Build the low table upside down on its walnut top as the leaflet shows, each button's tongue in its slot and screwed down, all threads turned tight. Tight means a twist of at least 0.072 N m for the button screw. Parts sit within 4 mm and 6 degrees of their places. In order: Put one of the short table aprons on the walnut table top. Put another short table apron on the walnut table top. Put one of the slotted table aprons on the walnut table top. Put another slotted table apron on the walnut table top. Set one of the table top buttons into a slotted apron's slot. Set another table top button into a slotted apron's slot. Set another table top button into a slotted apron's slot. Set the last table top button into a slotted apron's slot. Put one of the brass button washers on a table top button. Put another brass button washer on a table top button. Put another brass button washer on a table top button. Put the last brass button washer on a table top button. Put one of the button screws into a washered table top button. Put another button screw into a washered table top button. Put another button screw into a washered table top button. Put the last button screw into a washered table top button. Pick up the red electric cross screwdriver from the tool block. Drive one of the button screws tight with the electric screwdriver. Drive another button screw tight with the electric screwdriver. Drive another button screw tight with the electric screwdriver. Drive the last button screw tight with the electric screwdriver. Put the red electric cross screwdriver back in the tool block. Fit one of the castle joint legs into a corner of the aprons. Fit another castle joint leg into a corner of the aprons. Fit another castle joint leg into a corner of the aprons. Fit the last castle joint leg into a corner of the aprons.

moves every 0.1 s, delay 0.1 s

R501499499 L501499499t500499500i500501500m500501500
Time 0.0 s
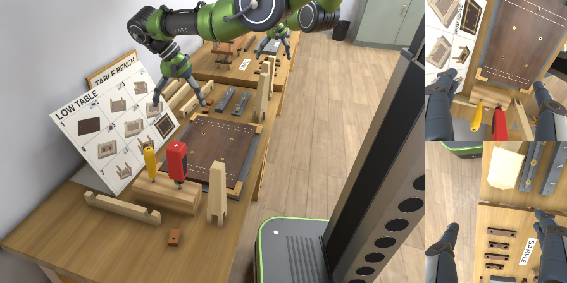C538 R573617567500600500400500509126t500425646i512574647m488574647e588554489 L475605437500600500600500490126t500575645i512426647m488426647e528525393

R500496499 L500500499501498502500t500491500i500509500m500509500
R499491498501499501500 L498500500503496504500t500488500i500512500m500512500
R495483493503496502500 L500502497505490508500t500489500i500511500m500511500
R490477484505493503500 L505502493508484511500t500489500i500511500m500511500
R484472473507490504500 L516501483509478512500t500489500i500511500m500511500
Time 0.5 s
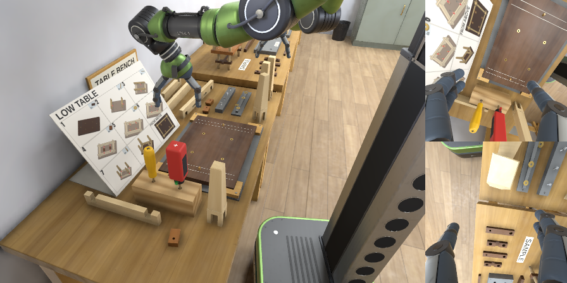C538 R572614566499600501400499507126t500425646i512574647m488574647e588555487 L474606437494600504600506497106t500562646i512439647m488439647e530529391

R478470461509487505500 L530498472510473511500t500489500i500511500m500511500
R473470453510485505500 L544496462510472508500t500489500i500511500m500511500
R470471447510483506500 L555495454509473503500t500489500i500511500m500511500
R469472446510483505500 L560496451507476500500t500489500i500511500m500511500
R468475447509482505500 L561497451504479497500t500489500i500511500m500511500
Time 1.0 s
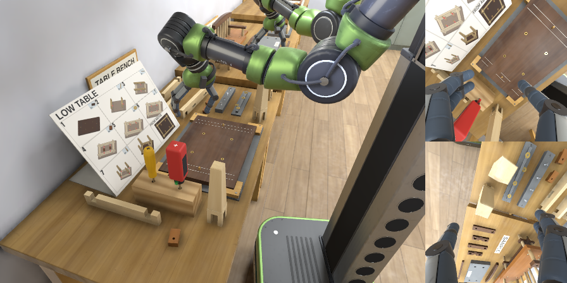C538 R561602549491599514401493486126t500425646i512574647m488574647e594558469 L489605424479597511592515536072t500545646i512456647m488456647e556551371

R470480452507484503500 L556499456503483497500t500489500i500512500m500512500
R476487463505487502500 L544499466502488497500t500488500i500512500m500512500
R484492475503491501500 L530500477501492498500t500488500i500512500m500512500
R491496487 L516500488t500493498i500505499m500505499
Lt500497500i500502500m500502500
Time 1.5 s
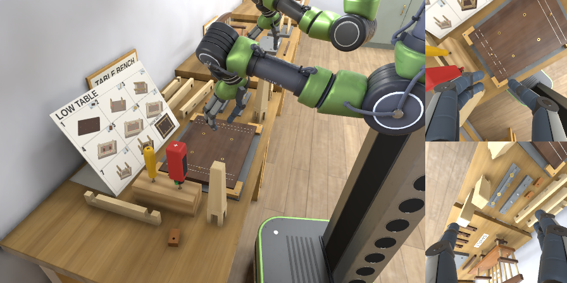C538 R551595533484597521406492466126t500425646i512574647m488574647e604558458 L508604409480597511583511554038t500528646i512473647m488473647e581558357

Lt500494499i500505499m500505499
Lt500486496i500511497m500511497
Lt500499500i500501500m500501500
Lt500504501i500498501m500498501
hold
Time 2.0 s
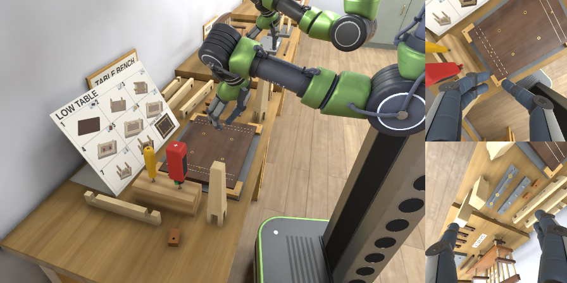C538 R550595532484597520407492465126t500425646i512574647m488574647e605558457 L509605408481598511583510555024t500520644i512479646m488479646e583558356

hold
R502499499 L501499499
hold
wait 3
B504499498
B512496494
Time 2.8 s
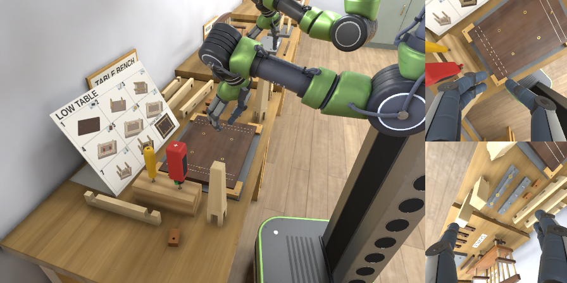C538 R550595532484597520407492465126t500425646i512574647m488574647e605558457 L509604408481598511583510555031t500524645i512477647m488477647e583558356

L500500500 B522493488
L498501501500500499500 B532490483
B541487479
B548484476
B552482473
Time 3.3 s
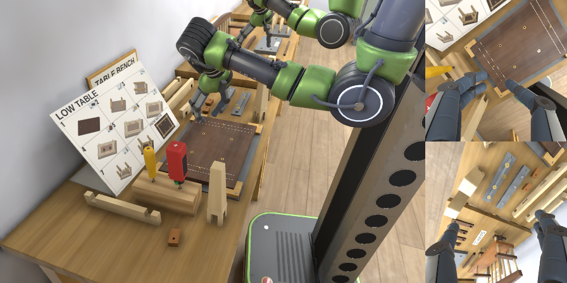C538 R543595542485596522405491471126t500425646i512574647m488574647e594558463 L495604420482598512586510550031t500524645i512477647m488477647e568558363

B555481471
B556481470
B556482470
B553482472
B549484474
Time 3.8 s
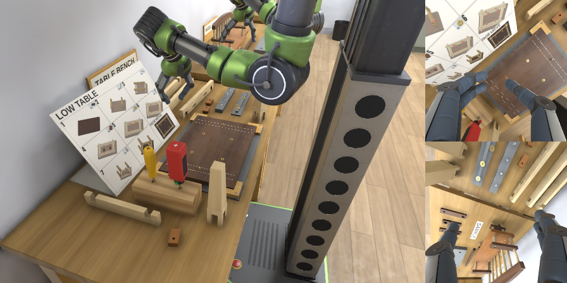C538 R529595563487597523402492481126t500425646i512574647m488574647e573558478 L468605447483598514591510540031t500524645i512477647m488477647e535558381

B542486477
B535489481
B526491486
R503498497 B517495491
hold
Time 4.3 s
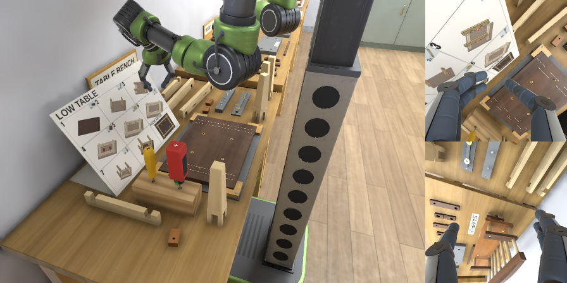C538 R522595577489597523401492489126t500425646i512574647m488574647e558558490 L453605466485598515594510534031t500524645i512477647m488477647e513558397

hold
hold
hold
hold
hold
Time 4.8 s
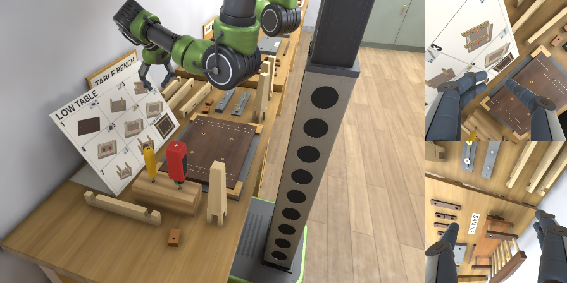C538 R522595576489596524401491489126t500425646i512574647m488574647e557558491 L453604466484598515594510534031t500524645i512477647m488477647e512558398

hold
hold
R502499498
hold
hold
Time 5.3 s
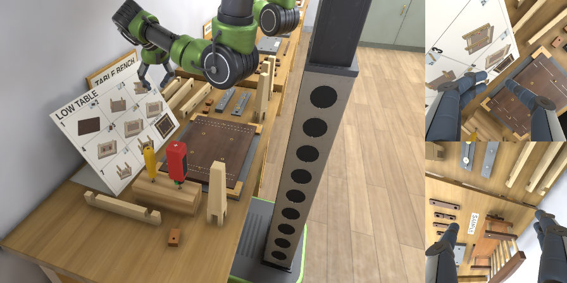C538 R522595577489597524401492489126t500425646i512574647m488574647e557558491 L452605466484598515594510534031t500524645i512477647m488477647e511558398

hold
hold
L499503491500498499500
L497507481499495498500
L494515463498489495500
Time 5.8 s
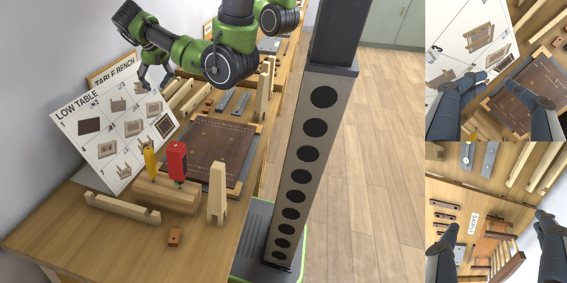C538 R522595577489597524401492489126t500425646i512574647m488574647e557558491 L452605465485598515593509535031t500524645i512477647m488477647e511558398

L490521448497485494500
L487527436497481493500
L485529431496479493500
L485531429495478493500
L485530428495478493500
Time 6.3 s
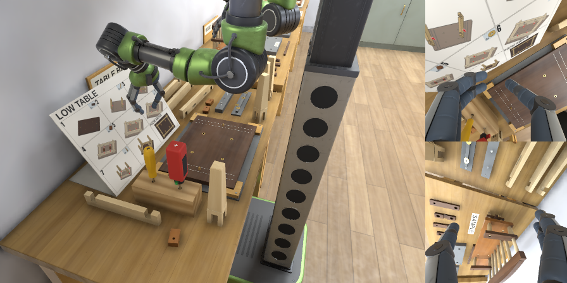C538 R522595577489597524401492489126t500425646i512574647m488574647e557558491 L447615442492599508583502556031t500524645i512477647m488477647e516558394

L486530427494479493500
L487530427493479493500
L489530427492480493500
L490530426492480493500
L490530426492480493500
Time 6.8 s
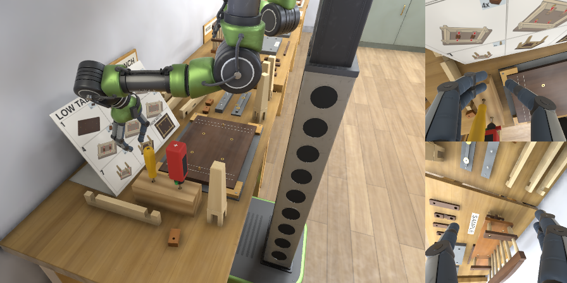C538 R522595577489597524401492489126t500425646i512574647m488574647e557558491 L441628411502600499562500578031t500524645i512477647m488477647e515558395

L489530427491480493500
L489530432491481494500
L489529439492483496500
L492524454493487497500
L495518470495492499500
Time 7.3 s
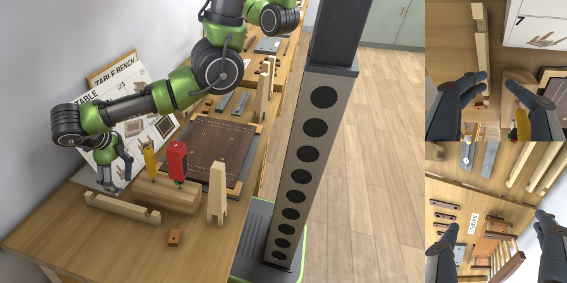C538 R522595577489597524401492489126t500425646i512574647m488574647e557558491 L437641383513599490538504592031t500524645i512477647m488477647e503557392

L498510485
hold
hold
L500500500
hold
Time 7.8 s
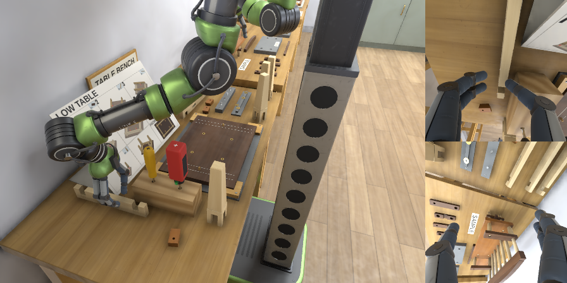C538 R522595577489597524401492489126t500425646i512574647m488574647e557558491 L436645377514598487534507594031t500524645i512477647m488477647e499557390

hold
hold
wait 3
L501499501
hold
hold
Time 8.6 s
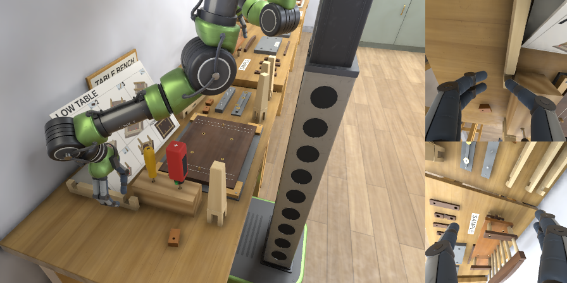C538 R522595577489597524401492489126t500425646i512574647m488574647e557558491 L436645377514598487534507594031t500524645i512477647m488477647e499557390

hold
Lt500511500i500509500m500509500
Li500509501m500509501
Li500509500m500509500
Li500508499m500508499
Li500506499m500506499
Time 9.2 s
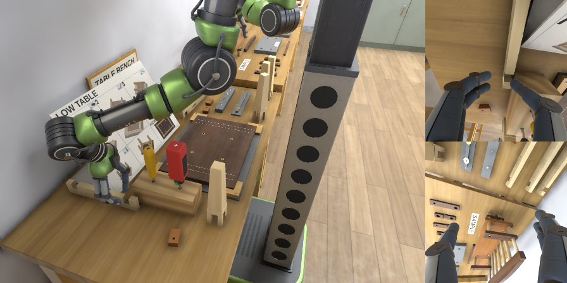C538 R522595577489597524401492489126t500425646i512574647m488574647e557558491 L436645377514598487534507594033t500534645i512484647m488484647e499557390

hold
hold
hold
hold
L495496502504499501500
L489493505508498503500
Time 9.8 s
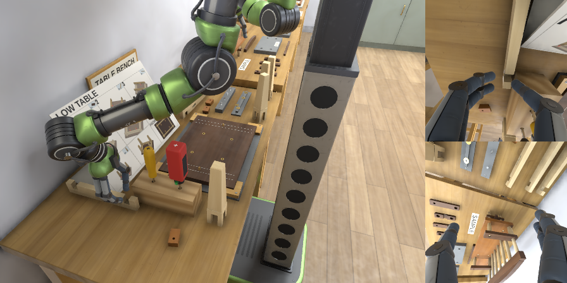C538 R522595577489597524401492489126t500425646i512574647m488574647e557558491 L435645377514598487534507594028t500535645i512490646m488490646e499557390

L480490510515497506500
L476489513518497508500
L478493511516498507500
L485497507511498505500
L493501504506499503500
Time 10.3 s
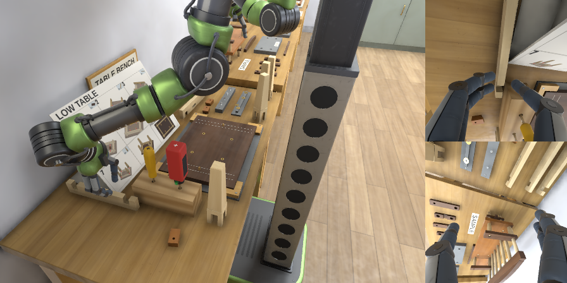C538 R522595577489597524401492489126t500425646i512574647m488574647e557558491 L427642382506600508531491595028t500535645i512490646m488490646e495556388

hold
hold
hold
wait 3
L501504499
L501508499
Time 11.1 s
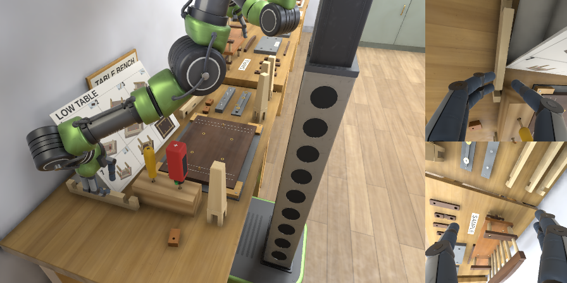C538 R522595577489597524401492489126t500425646i512574647m488574647e557558491 L426642383504599511530488595028t500535645i512490646m488490646e493555387

L501515499501501500500
L501518499
L501517499
L501511500
L501506500
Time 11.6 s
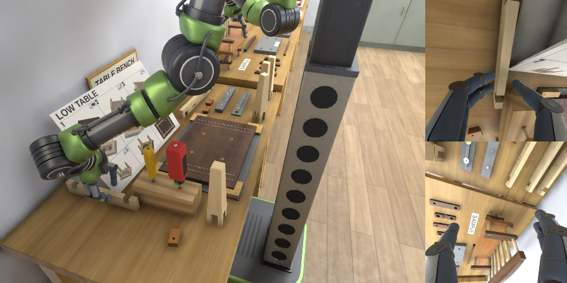C538 R522595577489597524401492489126t500425646i512574647m488574647e557558491 L426648382504599512531487594028t500535645i512490646m488490646e489554385

hold
L501500500
hold
hold
L501500500
L501501500499500500500
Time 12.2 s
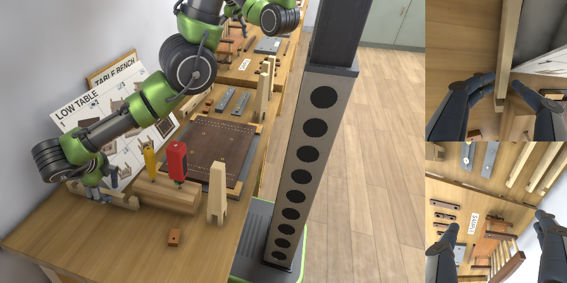C538 R522595577489597524401492489126t500425646i512574647m488574647e557558491 L426649382504599512531487594028t500535645i512490646m488490646e489554385

L501502500
L500504500
L501505500
L501505500
L501506500
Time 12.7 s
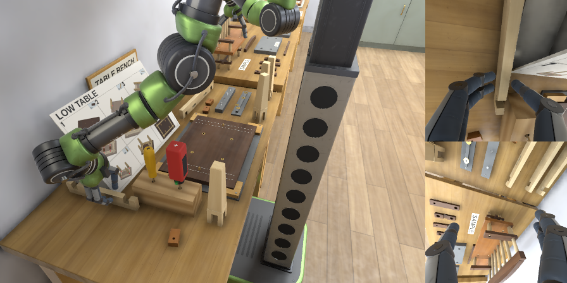C538 R522595577489597524401492489126t500425646i512574647m488574647e557558491 L426651382504599511531488594028t500535645i512490646m488490646e488554385

L501506500
L501506500
L501506500
hold
L501502500
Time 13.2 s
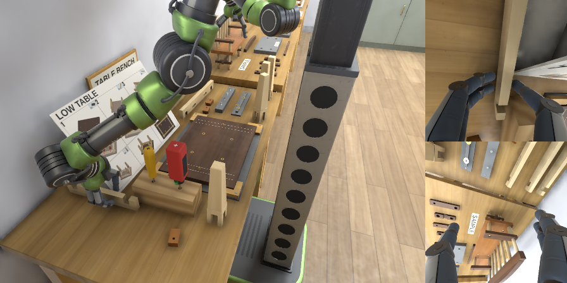C538 R522595577489597524401492489126t500425646i512574647m488574647e557558491 L426654382504599511531488594028t500535645i512490646m488490646e486553384

L501501500
L501500500
hold
hold
Lt500485501i500514493m500514493
Li500516492m500516492
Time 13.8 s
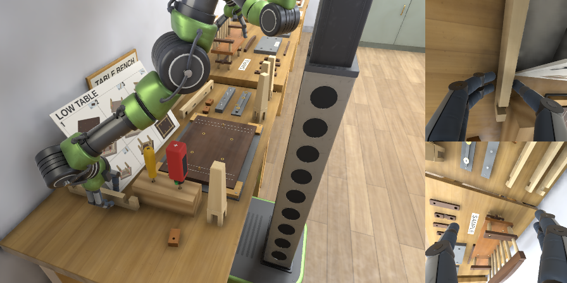C538 R522595577489597524401492489126t500425646i512574647m488574647e557558491 L426654382504599511531488594027t500535645i512491646m488491646e485553384

Lt500485500i500513493m500513493
Lt500482498i500514491m500515491
Lt500481496i500515490m500515490
hold
Li500515490m500513492
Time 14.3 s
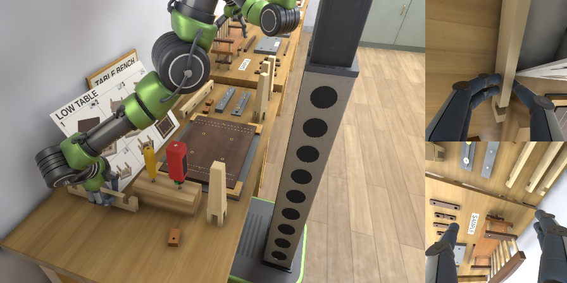C538 R522595577489597524401492489126t500425646i512574647m488574647e557558491 L426654382504599511531488594012t500529649i512500641m488500641e485553384

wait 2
L501498500
L501495500
L501490500
L501486500
L501487500501500500500
L501491500503500500500
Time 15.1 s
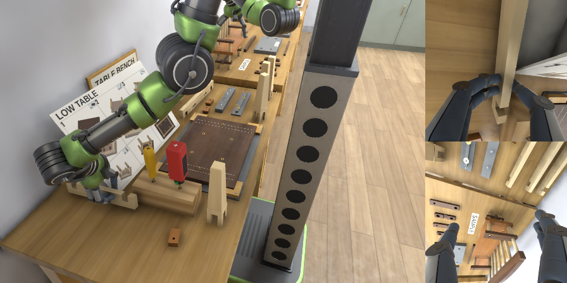C538 R522595577489597524401492489126t500425646i512574647m488574647e557558491 L426651382504599511531488594012t500529649i512501641m488500641e487553385

L501493500505500500500
L500493500507500501500
L501493500508500501500
L501493500508500501500
L501494499507500501500
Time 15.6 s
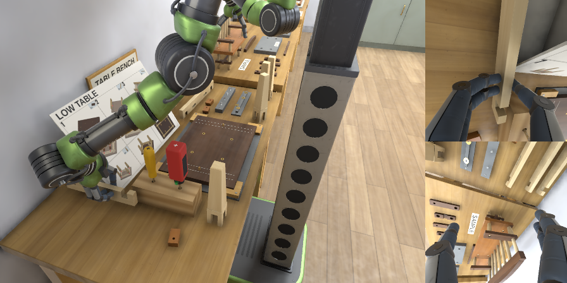C538 R522595577489597524401492489126t500425646i512574647m488574647e557558491 L426649383504598519531480593012t500529649i512501641m488500641e487553384

L501495500506500501500
L501496500
hold
hold
hold
hold
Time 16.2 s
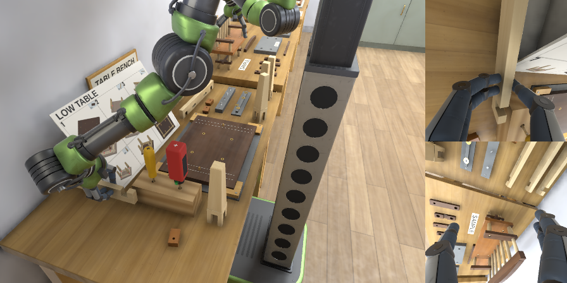C538 R522595577489597524401492489126t500425646i512574647m488574647e557558491 L426647383503597526531475592012t500529649i512501641m488500641e486553382

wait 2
L501497500
L501494500
L503488501
L504479502499499501500
L504463503498496503500
L505446505497493506500
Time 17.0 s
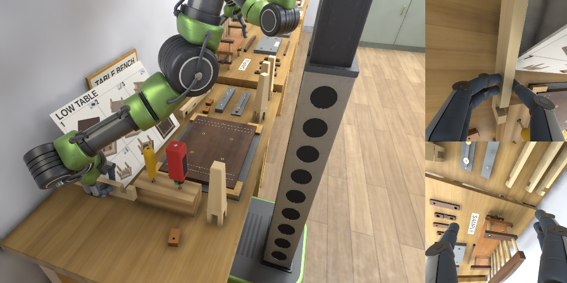C538 R521595577489597524401492489126t500425646i512574647m488574647e557558491 L426643383502597525531476592012t500529649i512501641m488500641e489554383

L504431507497489509500
L502422509497487511500
L501419512499485512500
L501418515502486511500
L502419518505487510500
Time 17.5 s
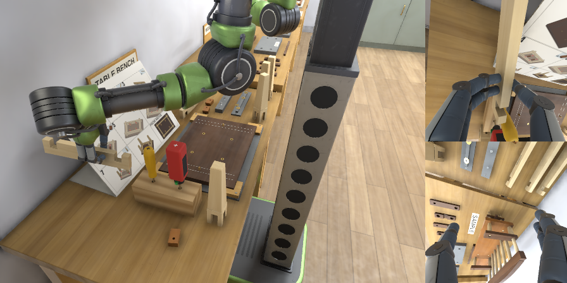C538 R522595577489597524401492489126t500425646i512574647m488574647e557558491 L426613386485597520517483597012t500529649i512501641m488500641e509558392

L504420520507488509500
L506421522509490507500
L509422524511491506500
L512423526513494504500
L515425528514495503500
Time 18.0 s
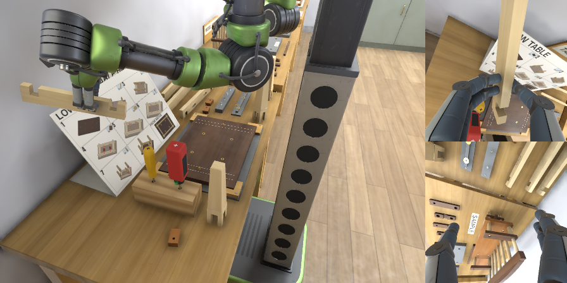C538 R522595577489597524401492489126t500425646i512574647m488574647e557558491 L428579396471592527504474596012t500529649i512501641m488500641e519558396

L519430529515498501500
L523439531513501500500
L529462533508504498500
L534488535502507496500
L540516538496511494500
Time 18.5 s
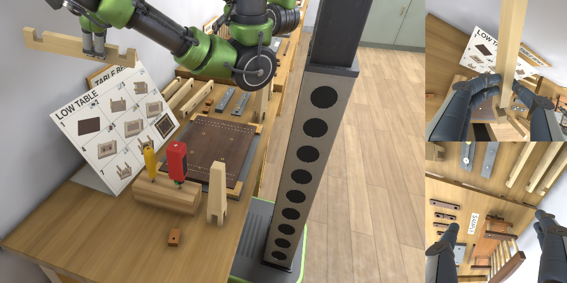C538 R522595577489597524401492489126t500425646i512574647m488574647e557558491 L437555409471586541504458591012t500529649i512501640m488500641e520558397

L544534539491514493500
L549544539489517491500
L553546539489518490500
L553545539491519489500
L551543542492517490500
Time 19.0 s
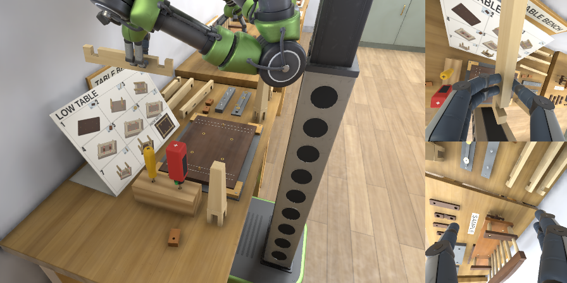C538 R522595577489597524401492489126t500425646i512574647m488574647e557558491 L457570426490594533519469593012t500529649i512501641m488500641e537556397

L544542548495514492500
L538542553497509495500
L535544553499505497500
L536546549
L542550540
